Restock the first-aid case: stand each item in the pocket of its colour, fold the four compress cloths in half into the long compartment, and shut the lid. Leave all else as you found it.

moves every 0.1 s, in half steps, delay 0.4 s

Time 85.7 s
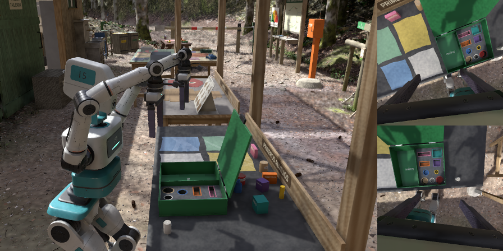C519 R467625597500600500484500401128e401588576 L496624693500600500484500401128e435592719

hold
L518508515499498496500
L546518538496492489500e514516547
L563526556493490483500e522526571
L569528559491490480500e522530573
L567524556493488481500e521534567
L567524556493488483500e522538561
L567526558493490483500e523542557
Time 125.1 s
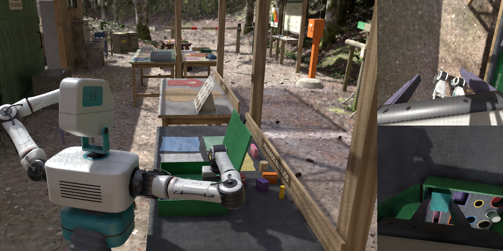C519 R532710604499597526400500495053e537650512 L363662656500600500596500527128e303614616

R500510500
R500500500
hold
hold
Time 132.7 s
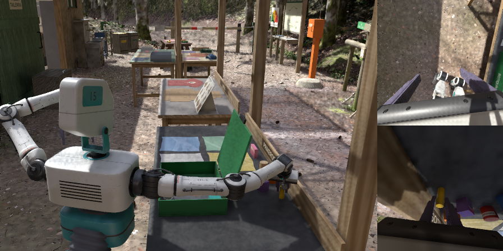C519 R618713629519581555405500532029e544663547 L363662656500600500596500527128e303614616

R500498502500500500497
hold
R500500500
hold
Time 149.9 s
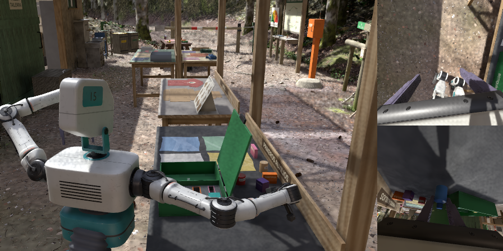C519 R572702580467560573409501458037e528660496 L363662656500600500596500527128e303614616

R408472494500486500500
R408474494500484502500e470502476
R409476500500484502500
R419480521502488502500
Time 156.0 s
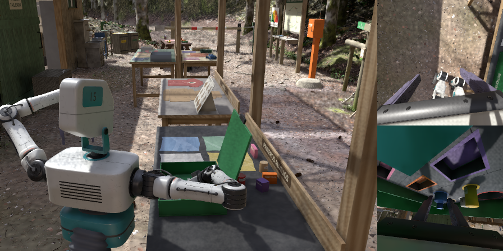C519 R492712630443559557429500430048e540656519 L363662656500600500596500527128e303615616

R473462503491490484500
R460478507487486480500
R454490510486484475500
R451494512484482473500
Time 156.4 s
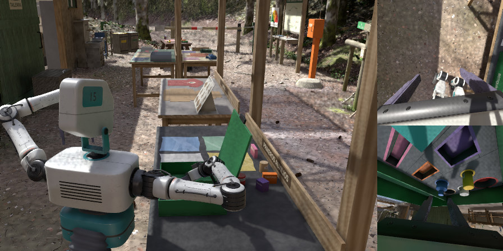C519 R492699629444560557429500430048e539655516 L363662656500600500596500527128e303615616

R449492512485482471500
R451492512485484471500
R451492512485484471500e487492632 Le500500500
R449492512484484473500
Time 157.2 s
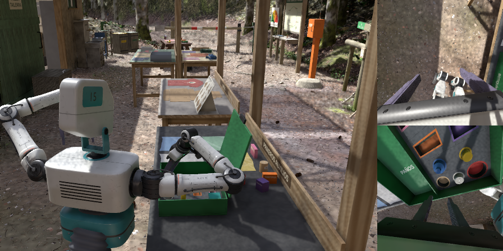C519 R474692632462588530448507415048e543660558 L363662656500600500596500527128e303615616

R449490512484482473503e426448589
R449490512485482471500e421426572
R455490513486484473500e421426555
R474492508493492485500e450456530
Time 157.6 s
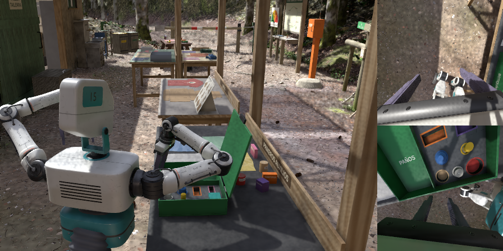C519 R463690635478597514461505408048e533654585 L363662656500600500596500527128e303615616

R491498503
hold
R500500500
hold
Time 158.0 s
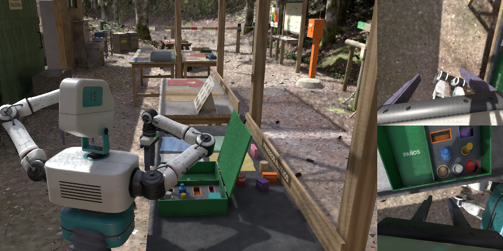C519 R452688638499600501474500403051e516640602 L363662656500600500596500527128e303614616

hold
hold
B500500504
B500500517
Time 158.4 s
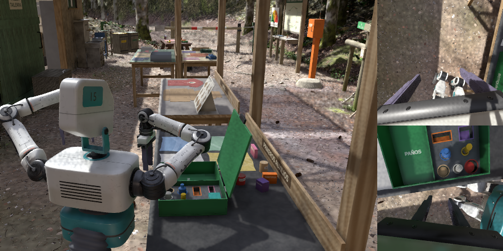C519 R451687638501600500475500403051e514638603 L363662656500600500596500527128e303614616

L498500500 B500500535
R498500500500498500500 B500500551
B500500560
R498500500 L498500500 B500500562
B500500558
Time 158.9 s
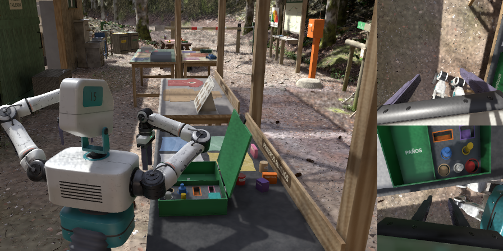C519 R450687639500600500477500403051e513639605 L361662655500600500596500529128e301614614

B500500547
L502500500 B500500532
B500500514
R504500501 L504500501 B503500502
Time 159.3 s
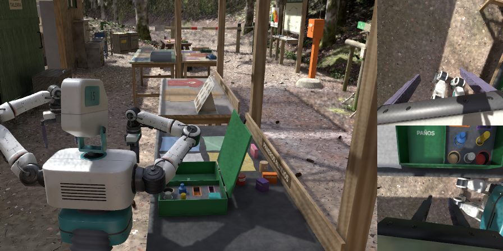C519 R433687645500600500495500400051e502639622 L343662646500600500589500545128e291615595

B509500499
B516500500
B523500500
B530500500
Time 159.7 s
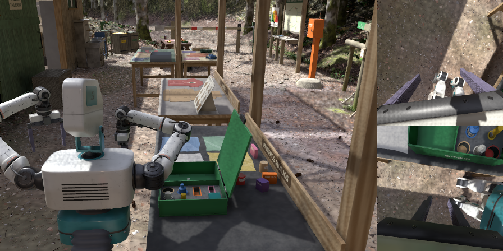C519 R422687648500600500505500400051e493639632 L333662639500600500584500554128e287615583

B536500500
B541500500
B547500500
B552500500
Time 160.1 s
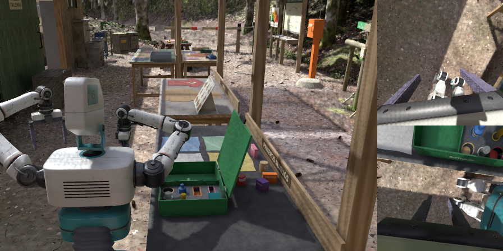C519 R423687654500600500505500400051e493639638 L333662645500600500584500554128e287615589

B557500500
B560500500
B564500500
B567500500
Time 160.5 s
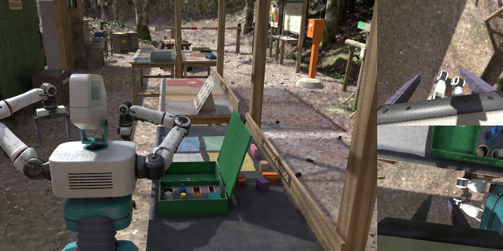C519 R422687672500600500505500400051e493639656 L332662663500600500584500554128e286615607

B569500501
B570500501
B571500500
B571500500
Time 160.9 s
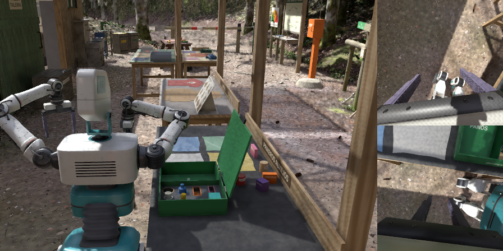C519 R421687698500600500505500400051e491639682 L331662689500600500584500554128e285615634

B571500500
B570500500
B568500500
B565500500
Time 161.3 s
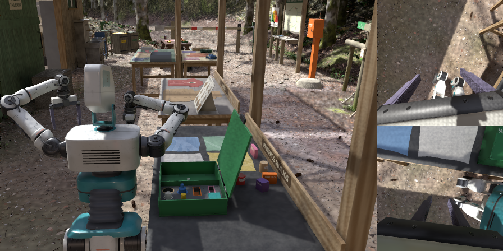C519 R419687729500600500505500400051e490639713 L329662720500600500584500554128e283615664

B562500500
B559500500
B554500500
B549500500
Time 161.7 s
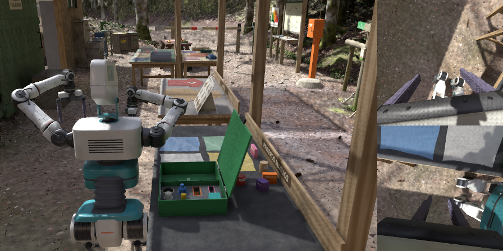C519 R417687760500600500505500400051e488639744 L328662751500600500584500554128e282615695

B544500500
B539500500
B533500500
B527500500
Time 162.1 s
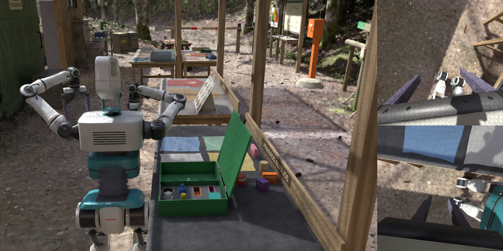C519 R416687786500600500505500400051e487639770 L327662778500600500584500554128e280615722

B520500500
B513500500
hold
hold
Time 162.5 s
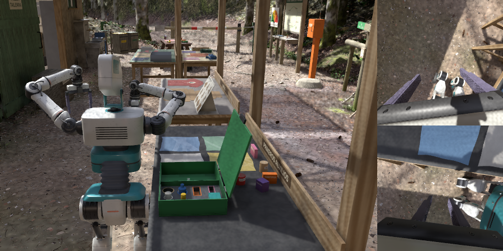C519 R415687804500600500505500400051e486639788 L326662795500600500584500554128e280615739

hold
hold
hold
hold
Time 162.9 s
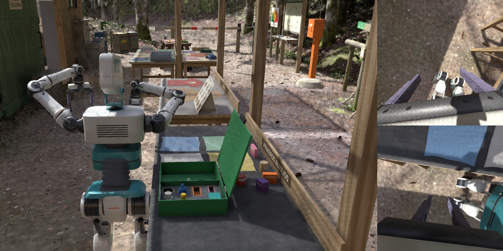C519 R415687810500600500505500400051e486639794 L325662801500600500584500554128e279615745

B500500496
B500500491
B500500485
B501500480
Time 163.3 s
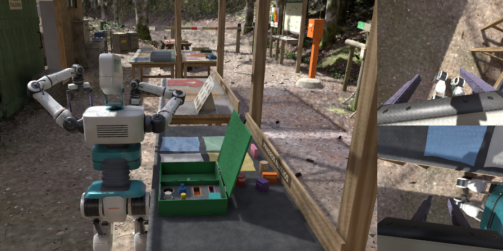C519 R415687810500600500505500400051e486639794 L325662801500600500584500554128e279615745

B501500474
B501500469
L502500500 B500500464
B500500459
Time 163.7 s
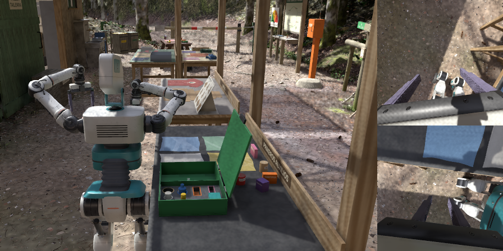C519 R418687809500600500502500400051e488639792 L328662803500600500586500552128e280615748

R502500498 B501500454
B501500449
B501500445
B501500441
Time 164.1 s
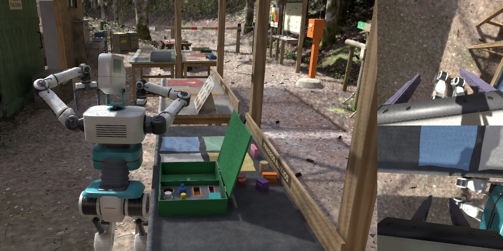C519 R427687807500600500493500400051e495639783 L337662809500600500590500544128e284615759

B502500437
L502500500 B502500433
B501500430
B501500427
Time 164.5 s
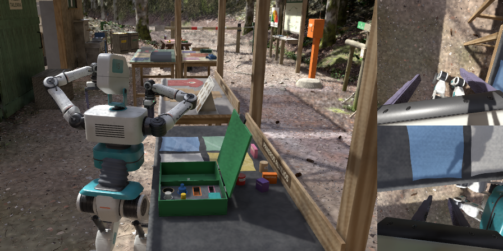C519 R442687802500600500478500402051e506639768 L353662818500600500596500529128e293614776

B501500424
B502500422
B502500420
B502500418
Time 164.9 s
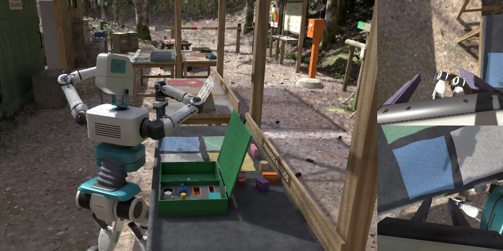C519 R459687792500600500459500409051e515639745 L376662825500600500600500509128e309614797

B501499417
B501499416
B502500415
B502500415
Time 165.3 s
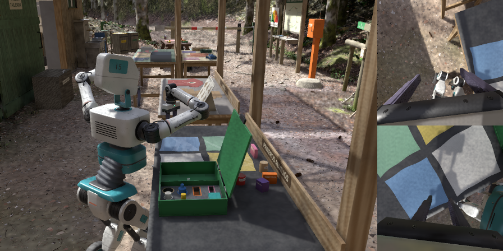C519 R477687775500600500438500421051e520639717 L404662828500600500599500485128e333614816

R500500500 B502500416
B502500416
B501500417
B501500418
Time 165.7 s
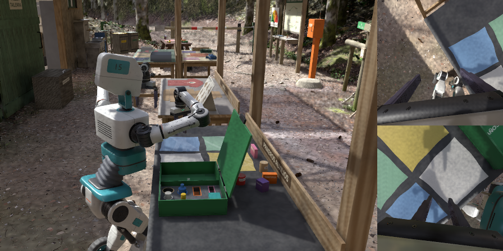C519 R492687753500600500420500440051e518639686 L434662822500600500592500460128e362614830

L500500500 B502500420
B502500422
B501500424
B501500426
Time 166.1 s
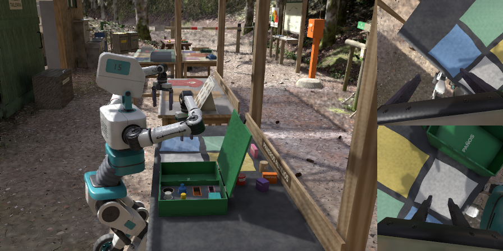C519 R500687728500600500407500462051e508639656 L462662810500600500579500438128e394614835

B502500430
B502500433
B501500437
B501500441
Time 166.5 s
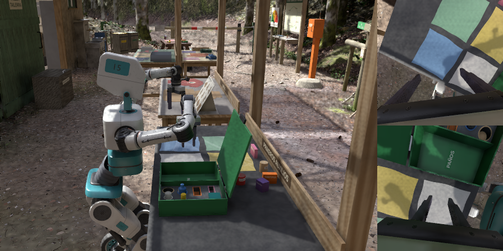C519 R502687704500600500401500486051e492639632 L485662792500600500562500421128e425614833

B501500445
B501500449
B501500453
B501500458
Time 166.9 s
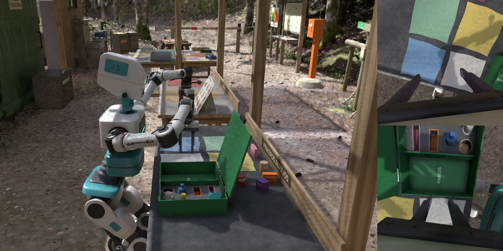C519 R498687683500600500400500507051e474639615 L500662773500600500544500410128e450614825

R502500502 L500500502 B501500464
B500500469
B500500474
B501500479
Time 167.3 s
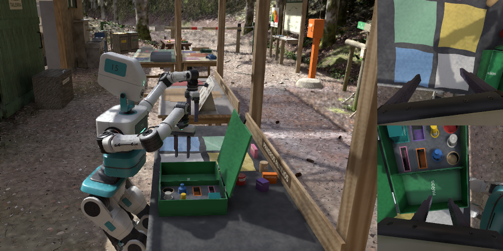C519 R493687668500600500403500522051e458639604 L509662756500600500529500404128e468614816

B501500485
L500500502 B500500491
hold
B500500499
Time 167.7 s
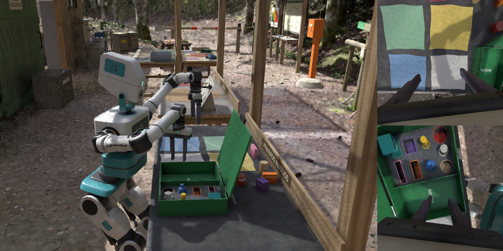C519 R488687659500600500405500532051e448639599 L513662746500600500519500402128e478614809

B500500498
B500500496
B500500495
B500500493
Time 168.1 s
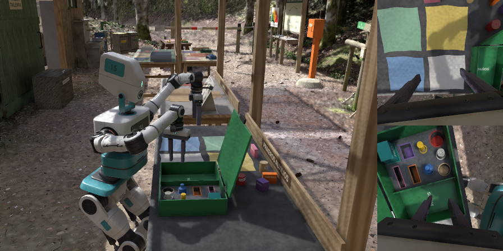C519 R487687657500600500406500535051e444639598 L514662742500600500516500401128e481615807

B500500492
B500500491
B501500490
B501500488
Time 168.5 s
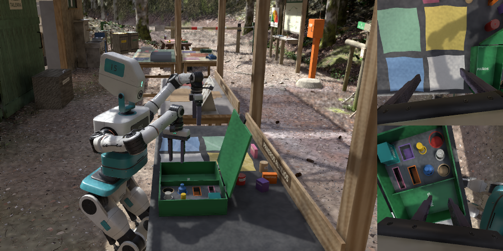C519 R486687656500600500407500536051e443639597 L514662741500600500515500401128e482615806

B500500487
B500500486
B500500485
B500500485
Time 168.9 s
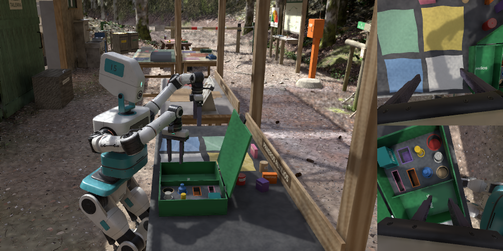C519 R485687653500600500408500538051e440639596 L515662738500600500513500401128e485615804

B500500484
B501500483
B501500483
B500500483
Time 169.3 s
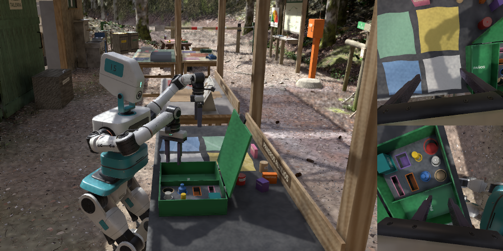C519 R482687650500600500409500542051e435639595 L516662733500600500508500400128e488615800

B500500483
B500500483
B501500483
B501500483
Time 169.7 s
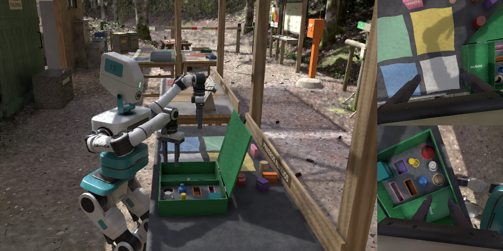C519 R479687646500600500412500547051e429639593 L517662727500600500503500400128e493615796

B500500483
B500500484
B500500484
B500500485
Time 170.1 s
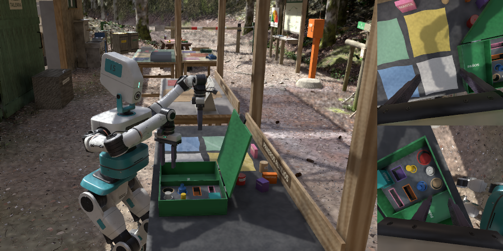C519 R476687642500600500414500551051e423639592 L518662721500600500498500400128e497615791

B500500486
B501500488
B501500489
B500500489
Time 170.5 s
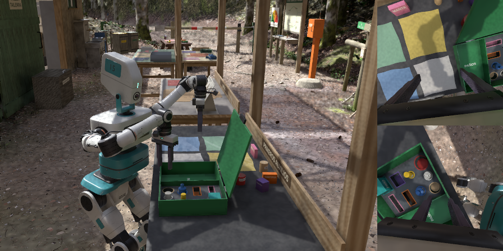C519 R472687638500600500417500556051e417639591 L518662715500600500493500400128e501615786

B500500490
B500500492
B500500494
B500500495
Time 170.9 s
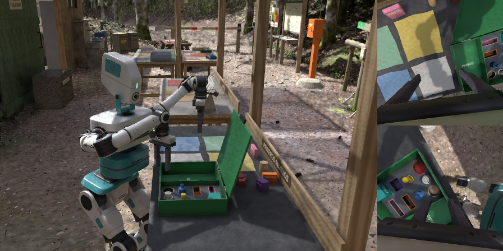C519 R469687635500600500419500559051e413639590 L519662710500600500489500401128e504615782

L500500500 B500500497
B500500498
hold
hold
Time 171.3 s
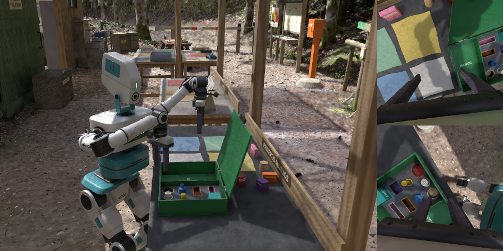C519 R467687633500600500421500561051e409639590 L519662707500600500486500401128e506615779

hold
hold
hold
hold
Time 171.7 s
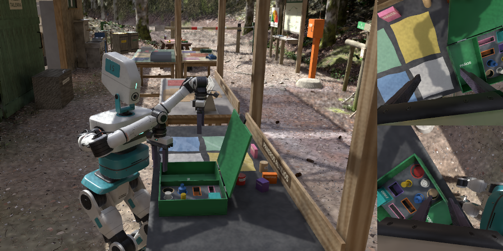C519 R467687633500600500421500561051e408639590 L519662707500600500486500401128e507615778

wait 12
R500492500e500492500 L500492500e500492500
R500476500e500476500 L500476500e500476500
R500462500e500462500 L500462500e500462500
R500458500e500458500 L500458500e500458500
R500464500e500464500 L500464500e500462500
R500480500e500478500 L500480500e500476500
R500494500 L500494500
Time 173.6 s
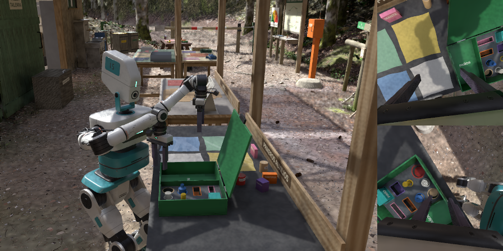C519 R467684633500600500421500562051e409636590 L519658707500600500486500401128e507612778

hold
hold
hold
hold
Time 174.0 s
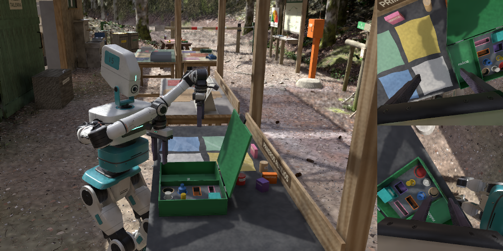C519 R467677633500600500421500561051e409629590 L518652707500600500486500401128e507604778

B500500499
B500500495
B500500490
B500500488
B500500491
hold
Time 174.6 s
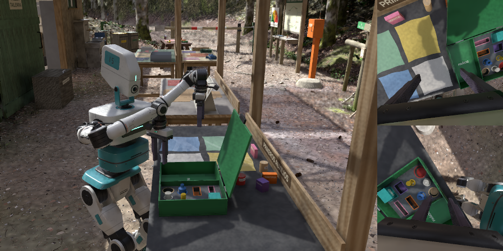C519 R467677633500600500421500562051e408629590 L519652707500600500486500401128e507605778

hold
hold
hold
hold
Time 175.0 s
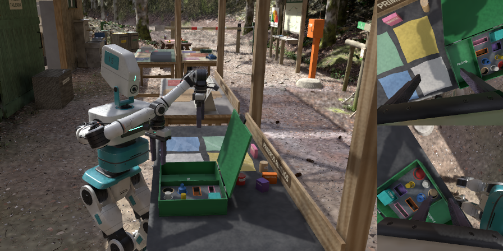C519 R465677632500600500422500563051e406629590 L518652704500600500484500401128e508605776

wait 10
B499500500
B492500500
B484500500
B483500500
B491500499
B498500492
B501500479
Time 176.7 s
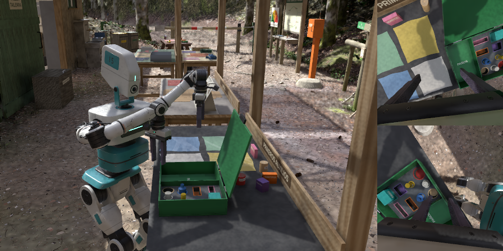C519 R465677632500600500422500563051e405629591 L518652705500600500484500401128e507605777

B501500465
L498498498 B501500453
R498500498 B500500443
B500500434
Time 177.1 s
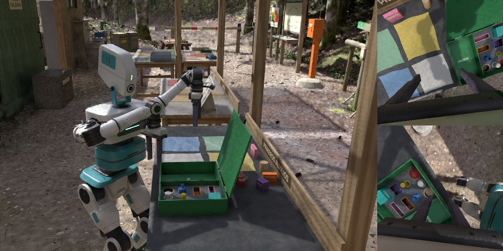C519 R460677635500600500423500564051e400629593 L514652707500600500483500401128e504605779

L498500500 B500500429
B500500427
B500500428
B500500431
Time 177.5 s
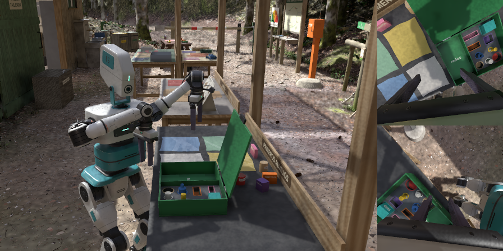C519 R449677627500600500432500574051e384629594 L512652691500600500470500405128e512604763

B500500438
B500500447
B500500458
B500500470
